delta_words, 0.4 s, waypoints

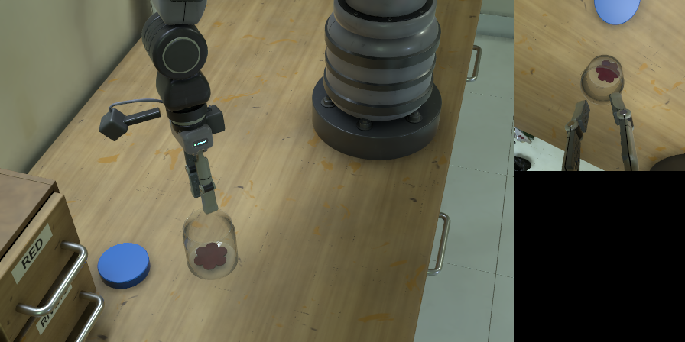R -94 586 593, 6 99 -11, -45 12 89, 26. Camera 713, -3 68 73, 100 5 0

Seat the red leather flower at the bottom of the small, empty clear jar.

R up 41 tipaway 0 open 57
